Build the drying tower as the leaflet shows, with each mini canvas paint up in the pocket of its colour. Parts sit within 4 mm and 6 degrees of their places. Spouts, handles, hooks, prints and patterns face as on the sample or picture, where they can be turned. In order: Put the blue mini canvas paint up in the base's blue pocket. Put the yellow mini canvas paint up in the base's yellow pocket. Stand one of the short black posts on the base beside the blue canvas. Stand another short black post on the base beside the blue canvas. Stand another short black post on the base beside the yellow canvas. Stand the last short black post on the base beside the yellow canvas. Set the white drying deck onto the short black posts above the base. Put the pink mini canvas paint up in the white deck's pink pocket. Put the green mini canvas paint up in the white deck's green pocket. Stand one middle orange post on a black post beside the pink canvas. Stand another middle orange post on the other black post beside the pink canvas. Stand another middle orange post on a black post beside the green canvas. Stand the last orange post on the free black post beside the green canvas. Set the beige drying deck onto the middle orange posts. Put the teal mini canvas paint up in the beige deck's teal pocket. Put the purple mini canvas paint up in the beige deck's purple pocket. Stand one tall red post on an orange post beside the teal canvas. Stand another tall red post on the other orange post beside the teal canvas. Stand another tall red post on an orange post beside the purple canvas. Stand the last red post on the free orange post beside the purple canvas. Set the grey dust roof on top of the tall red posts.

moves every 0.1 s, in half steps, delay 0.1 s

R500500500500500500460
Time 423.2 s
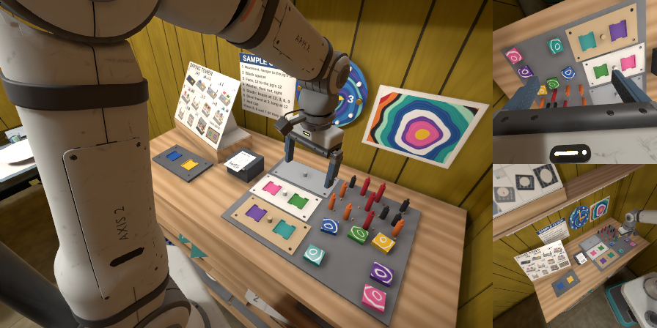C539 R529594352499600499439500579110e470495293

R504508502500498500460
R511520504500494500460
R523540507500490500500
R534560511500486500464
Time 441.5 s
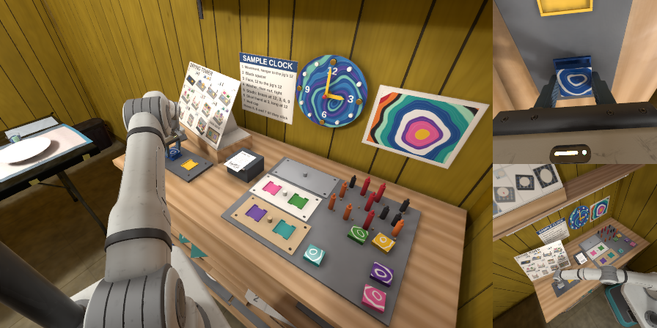C539 R405658464479597512437496422048e436565373

R501506502
R503504500
R503504500500500497500
R500506500501500494500
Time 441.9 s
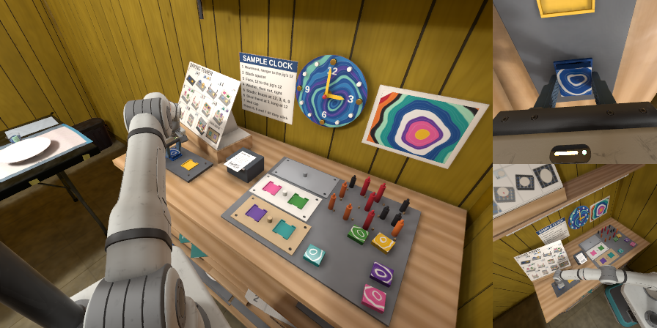C539 R406659464479597512437496422048e435566373

R499506498499500493500
R499504498501500494500
R499504498
R499502498500500497500
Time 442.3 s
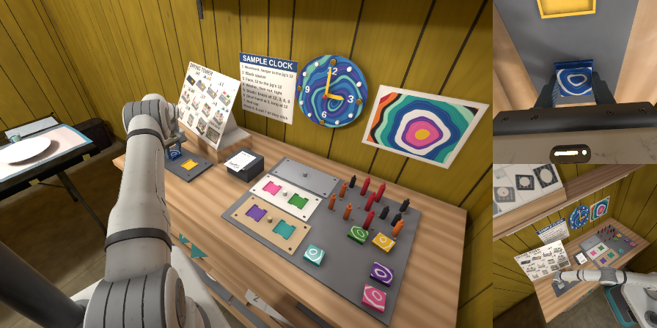C539 R405660464483598512437499422048e434566373

hold
hold
R500500500
hold
R500500500500500500510
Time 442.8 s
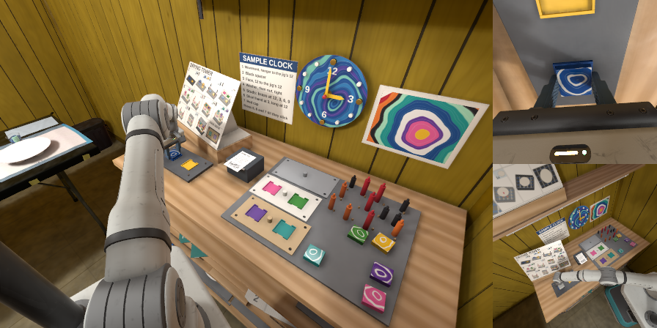C539 R405660464484598512437500422048e434567373

R500500500500500500509
hold
hold
R500496500
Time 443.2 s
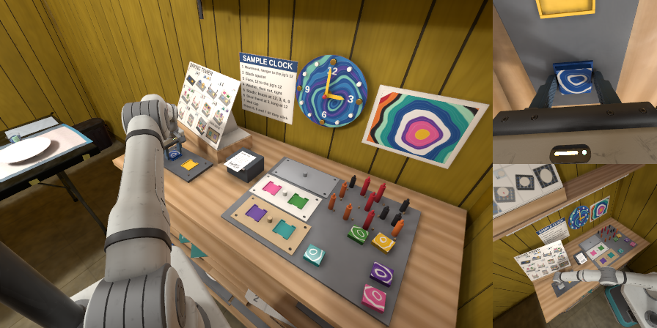C539 R405661464484598512437500422057e434567373

R500482500
R503466498
R514444489
R532432480499502498504
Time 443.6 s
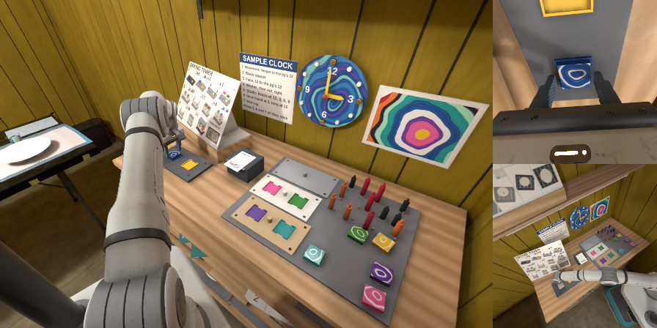C539 R406654463484598512437500422057e435561371

R557436465
R577450452499502498500
R589460445499502498500
R591466441498504497500
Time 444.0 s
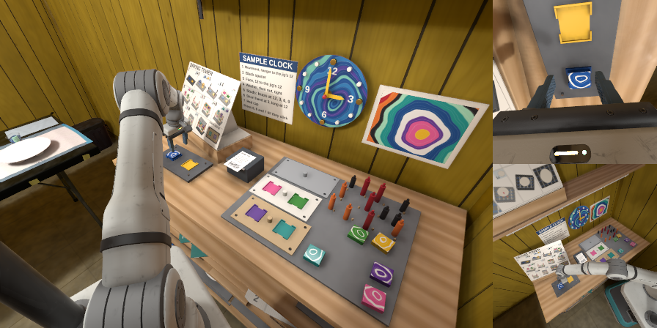C539 R421642454485598512436500423061e442543364

R591474441
R592478442498502497500
R594482441498502497500
R594484441496502498500
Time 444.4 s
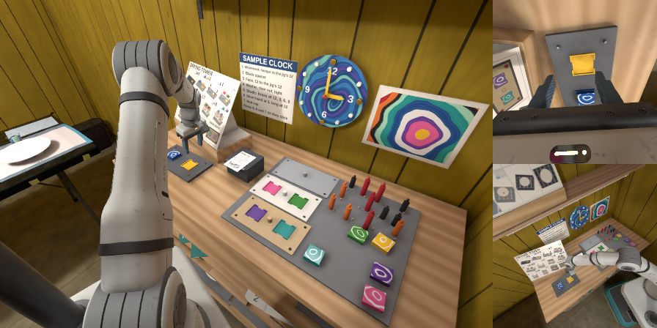C539 R441637441487599511434500425061e452530356

R594484441496504498500
R595486440498504497500
R594486438498502497500
R594488441498502497500
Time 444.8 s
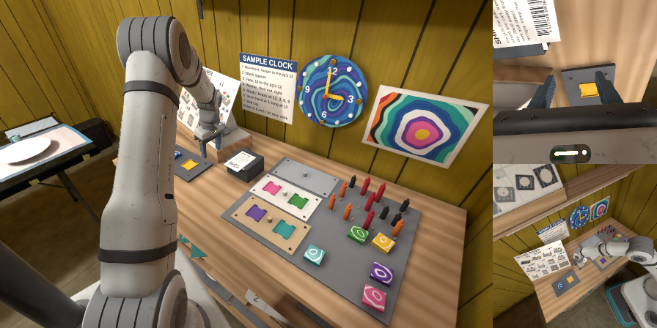C539 R461634429489599510433500426061e461521348

R594488441498502497500
R594490441498504497500
R595488440498504497500
R595490440496502495500
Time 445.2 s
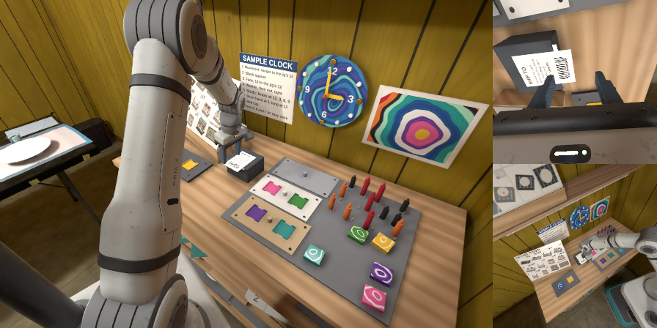C539 R481632416490599509431500428061e470515340

R594490441498502497500
R592490440496504498500
R594488441
R594488441498502497500
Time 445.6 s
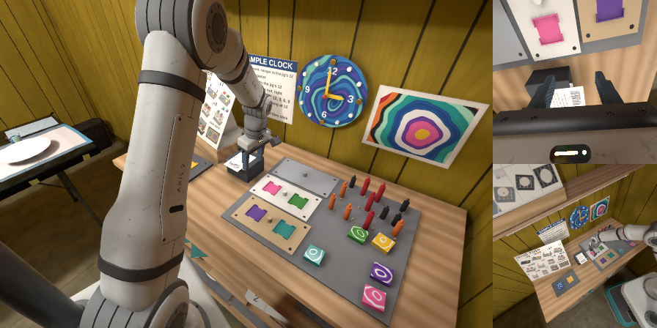C539 R502630403492599507430500429061e478512333

R592490440498502497500
R594490438498502497500
R595490440498504497500
R595488440498504497500
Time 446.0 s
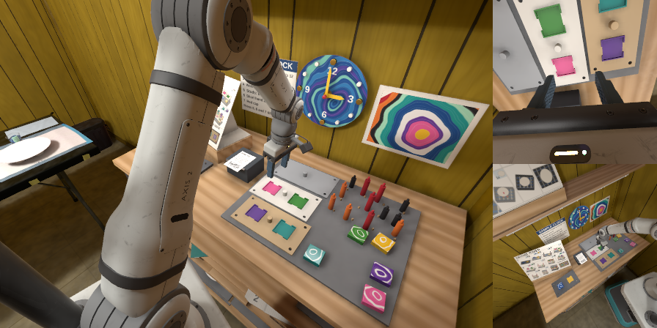C539 R522628390494600506428500430061e486510326

R594488441498502497500
R592490440498502497500
R594494438496502498500
R595496440496504498500
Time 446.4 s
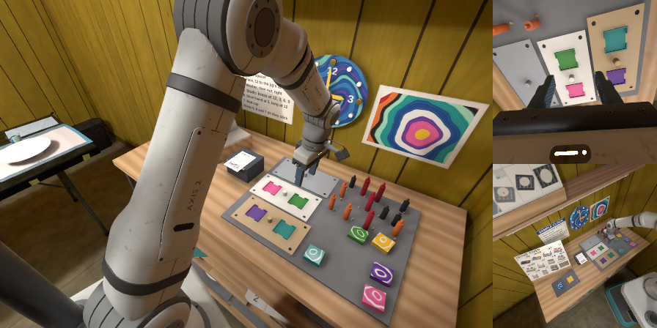C539 R542625378495600505427500431061e494511320

R594498441498504497500
R592502440498502497500
R592506440498502497500
R595510440498502497500
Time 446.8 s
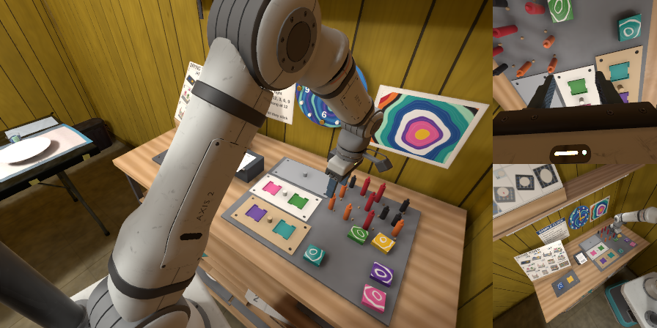C539 R562626365496600503426500433061e504514316

R594518441498504497500
R589526442498504497500
R586538445498502497500
R581548448498502497500
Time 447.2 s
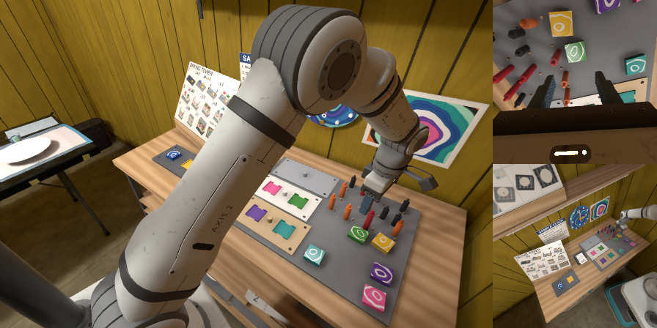C539 R581631353498600502424500435061e516521313

R565560459498502497500
R548566470498502497500
R528564483498502497500
R515554490
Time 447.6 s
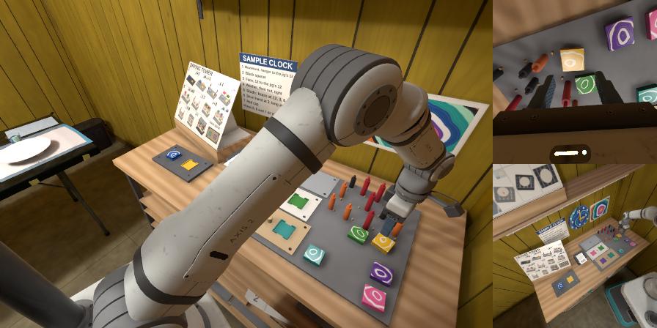C539 R592645346499600500423499436061e526531313

R506536495
R503518498
R500508500
hold
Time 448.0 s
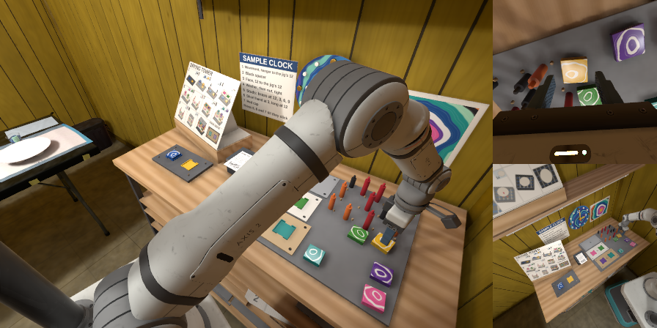C539 R593650345500600500423500436061e528534313

hold
R500500500
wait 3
R492510506500502500500
R488522514
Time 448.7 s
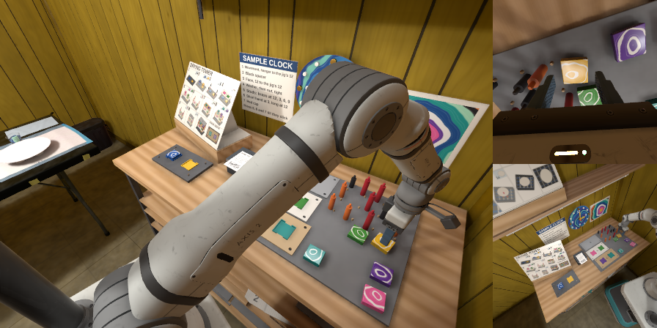C539 R593651346500600500423500436061e528534314

R488534514498502501500
R492538509
R495536504
R498528501
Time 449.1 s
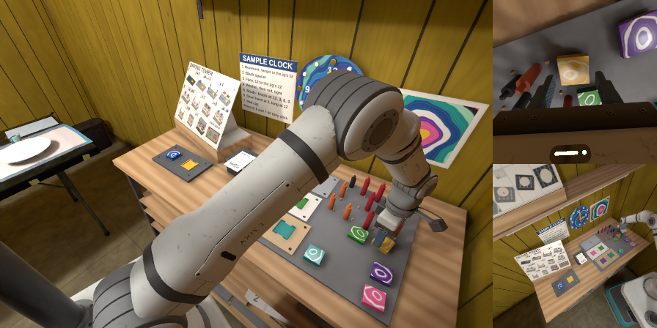C539 R591659348499600499422499437061e530538316

R500520500
R500512500
R500504500
hold
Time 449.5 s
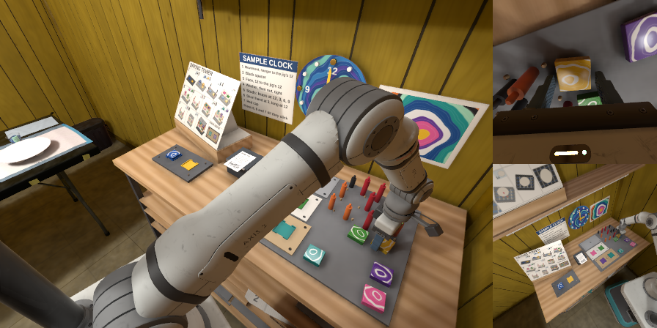C539 R591662348499600499422499437061e531540317

R500500500500500500482
hold
hold
hold
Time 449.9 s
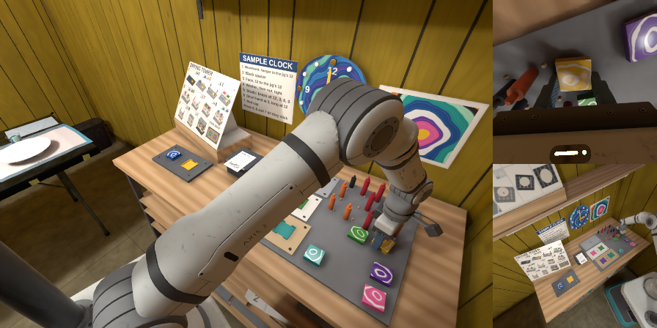C539 R591662348499600499422499437048e531540317

hold
hold
R500482500
R497460500500504500500
R491436502500514500500
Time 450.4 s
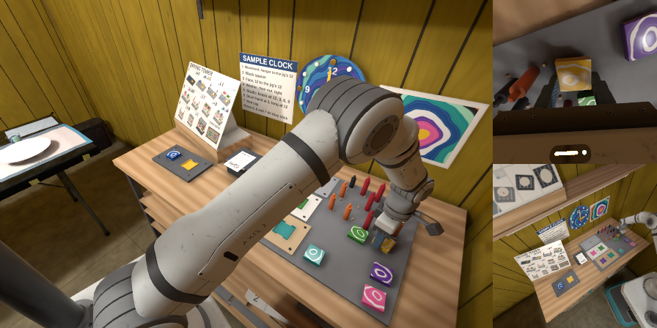C539 R591658348499600499422499438048e529537316

R481424502500524500500
R462422507500532500500
R442430510500538500500
R424450514500540500500
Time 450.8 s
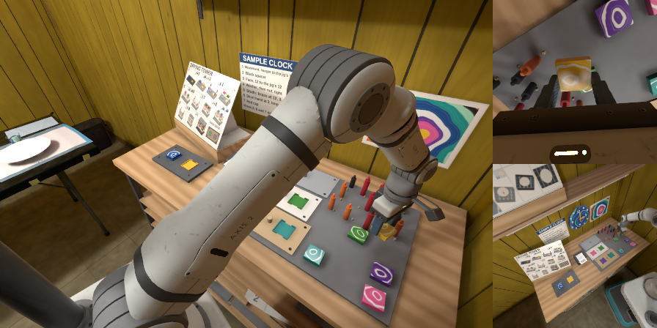C539 R583643349500600499410500457048e520525314

R414472517500538500500
R408490516500538500500
R407498518500538500500
R405504519500538500500
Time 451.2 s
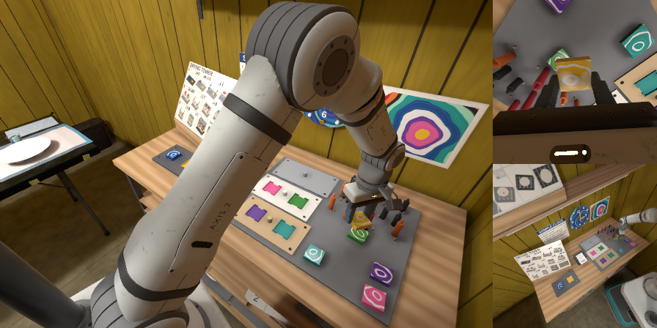C539 R564639353501600499401501484048e508516315

R405506519501540502500
R405508519501540502500
R405506519500538500500
R405506519498538501500
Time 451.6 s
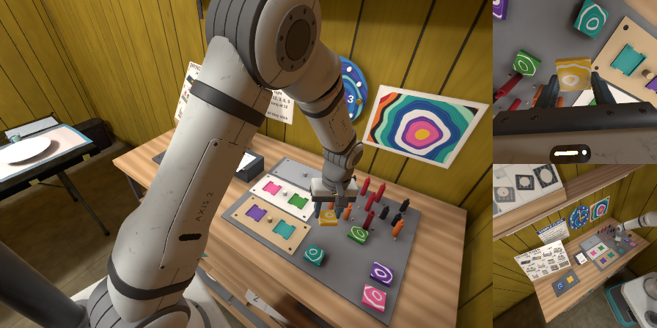C539 R544640357501600499401501513048e498511317

R407506520501540502500
R406508523501540502500
R407508528500538500500
R408506532498538501500
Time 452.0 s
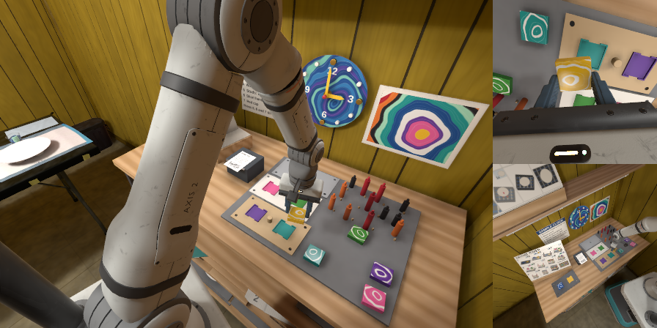C539 R524642362501600498409502541048e489508320

R409506534500540503500
R412508537501540502500
R413508541500538500500
R415508544500538500500
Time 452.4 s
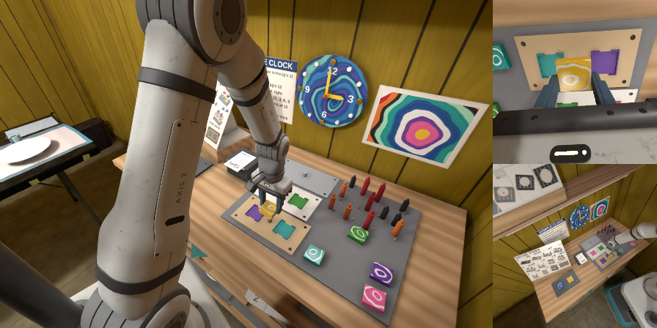C539 R505644369501600498424502565048e480508325

R416506546501540502500
R417506550501540502500
R418506555500540503500
R424508558500538503500
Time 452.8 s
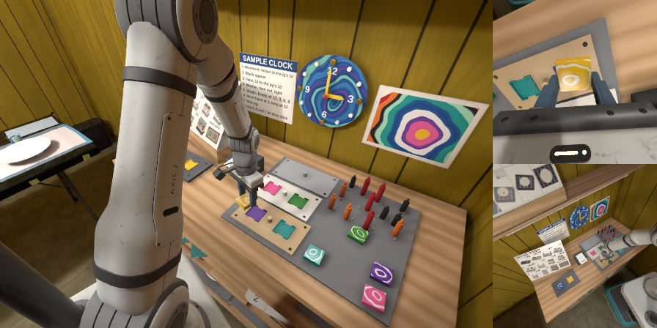C539 R487645380500600497446502584048e472509331

R425508560500538503500
R427506563501540502500
R430506566500540500500
R432506569500538500500
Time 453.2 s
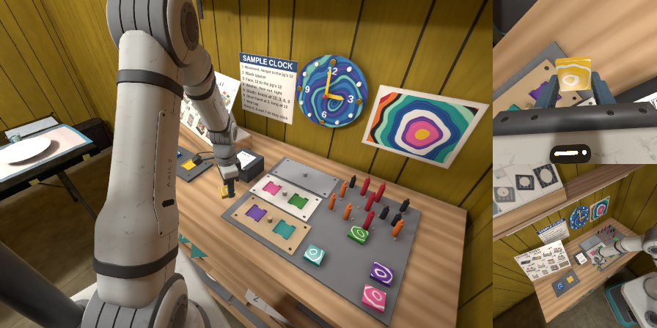C539 R472647393499600497473503596048e464514339

R433508571501538502500
R436506571500538503500
R437506572500540503500
R439506574501540502500
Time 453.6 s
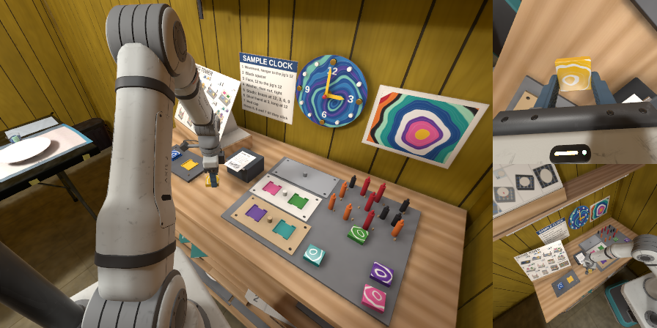C539 R458648408497600497501503600048e458521348

R440506576501538502500
R442506574501538502500
R442508574501538502500
R439508574501538502500
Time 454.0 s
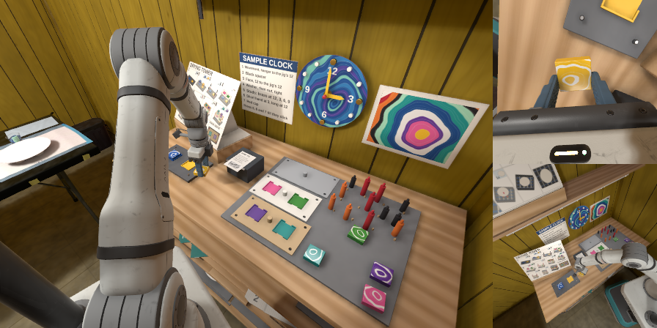C539 R445650425496600498530503595048e451530356

R439508574500540500500
R442508572500538500500
R447512568501534502500
R457516555501530502500
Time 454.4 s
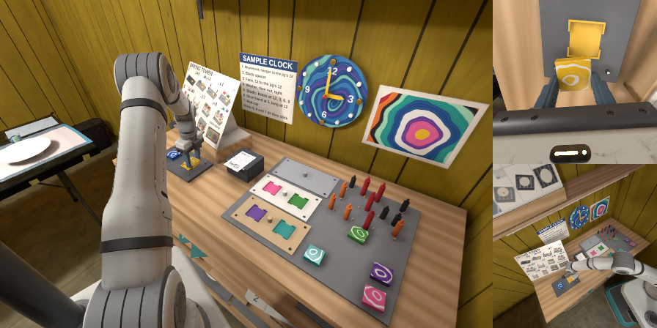C539 R433652440496600498555504584048e445541364

R470520539501522502500
R483520521501512502500
R495516507
R500508500
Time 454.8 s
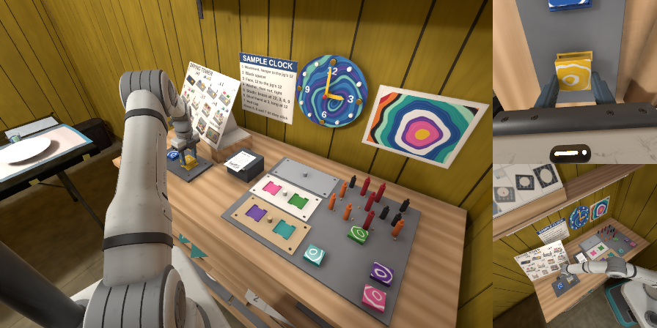C539 R428656445495600499563504577048e443548367

R502504499
hold
hold
hold
R500504500
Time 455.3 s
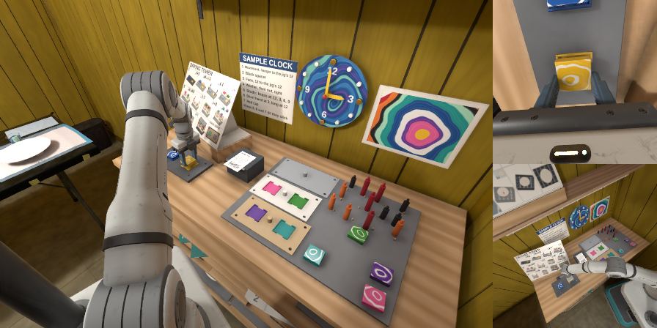C539 R428657445495600499563504577048e443548367

R500508500
R500510500
R502508499
R503506500
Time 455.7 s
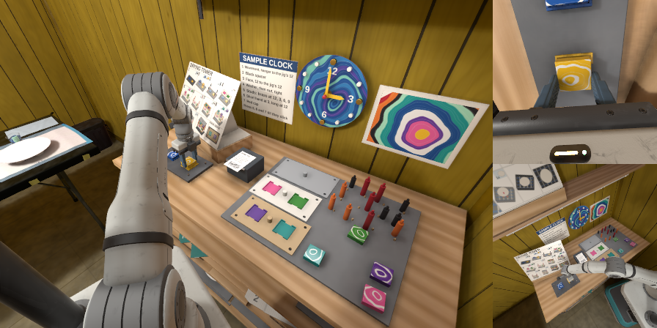C539 R428659445495600499563504577048e443550368

R503504500
R503504500500500497500
R500504500501500494500
R498504501501500494500
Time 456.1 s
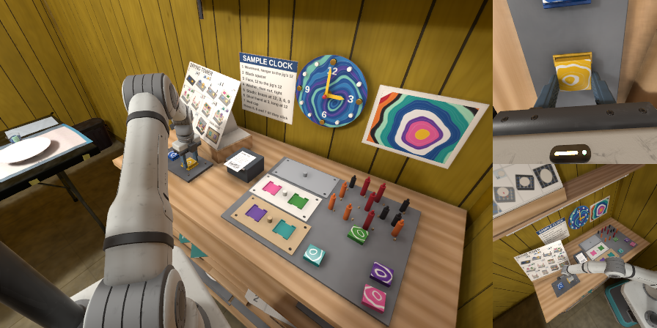C539 R429660445497600499563502577048e442550368

R498504501501500494500
hold
R499502498500500497500
hold
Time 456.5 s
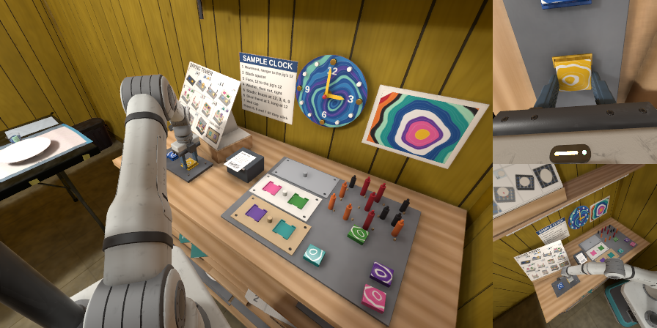C539 R429660445500600500563500577048e441551368

hold
hold
R500500500500500500510
R500500500500500500509
hold
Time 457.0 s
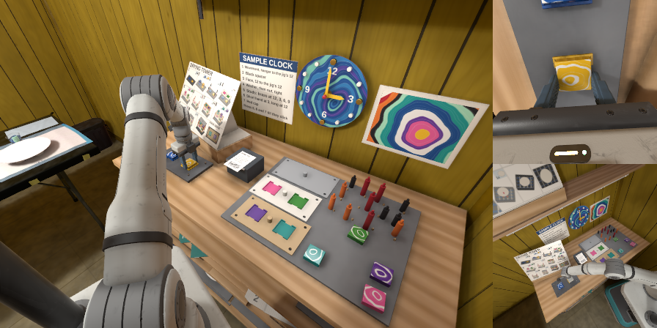C539 R429660445500600500563500577052e441551368

hold
R500492500
R500476500
R506454498500498500500
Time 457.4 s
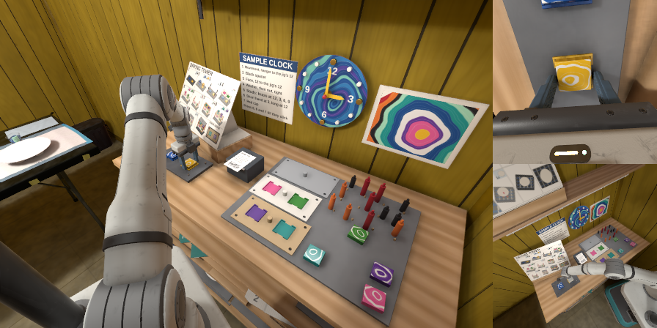C539 R429659445500600500563500577057e441550368

R513432494500494500500
R534426491499488498474
R563430486499480498500
R586446480498476497500
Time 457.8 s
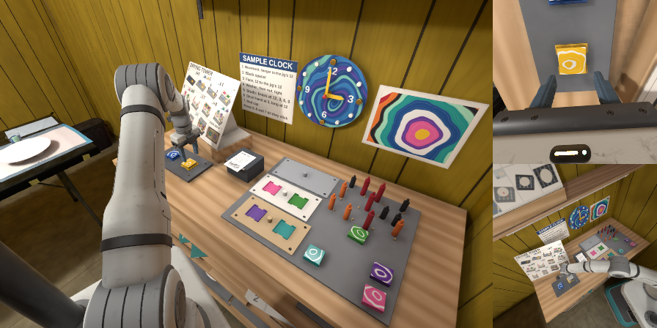C539 R434646444501600500558500581057e445540363

R598458476499476496500
R601472473499476496500
R603480475498474497500
R605486475498474497500
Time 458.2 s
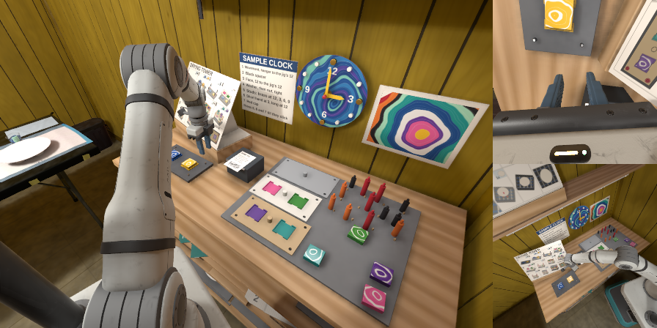C539 R455638439503600499542500591031e456532358

R605490475499476496500
R605490475499476496500
R605494475499474496500
R605498475499474496500
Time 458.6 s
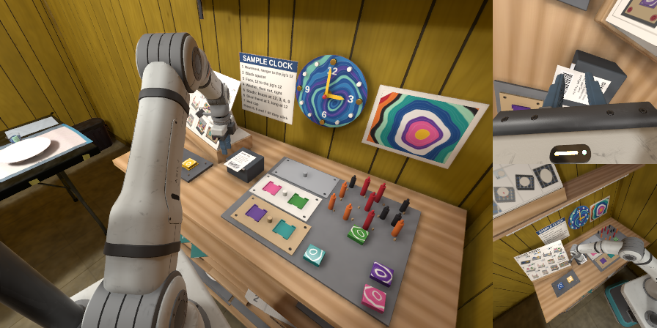C539 R477635434505600499524500597031e466529355

R605500475499474496500
R605500475499476496500
R607502474499476496500
R607504474499476496500
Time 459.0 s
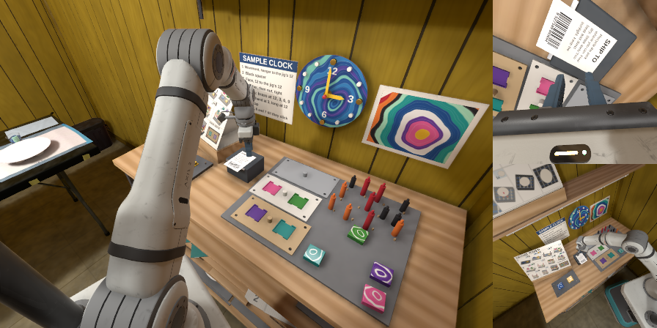C539 R500635429507600500506500600031e476528352

R605504475499474496500
R604502476499474496500
R605502475500476497500
R605502475500476497500
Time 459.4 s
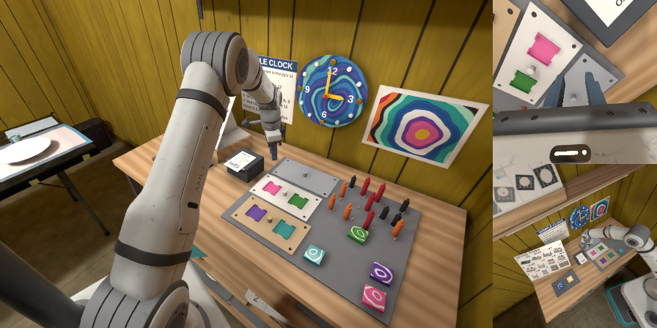C539 R522636424510600501487500599031e487530349

R605504475499474496500
R605504475501474494500
R605506475502476496500
R605504475502476496500
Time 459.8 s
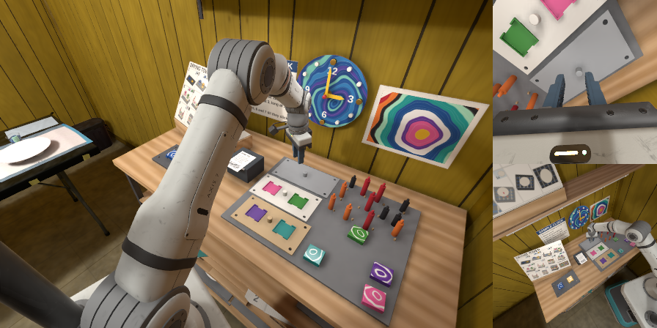C539 R545637418511599504468500595031e498533346

R604506476500474497500
R604506476502474496500
R605510475502476496500
R599510477502476496500
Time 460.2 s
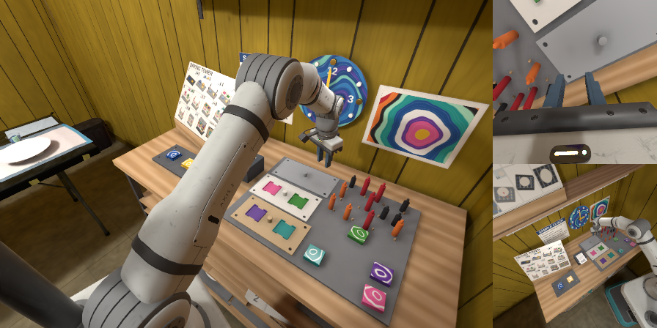C539 R568639413512599507451500587031e510540344

R588510479500478497500
R573510483500482497500
R558512487500486497500
R541514491500490497500
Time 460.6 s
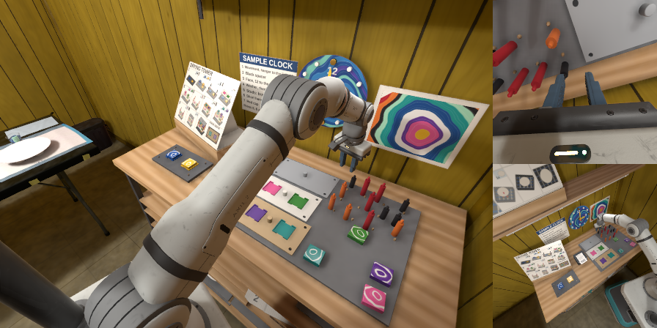C539 R585641409512599510439500579031e519549342

R523510494502494499500
R509506498
R504502499
hold
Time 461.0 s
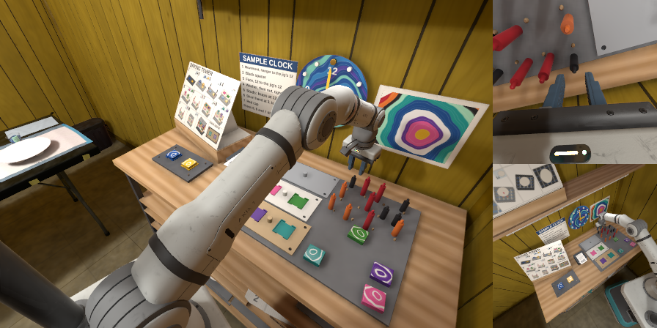C539 R590643408512599511436500576031e521551342

hold
hold
hold
R502516503
R505534506499500498500
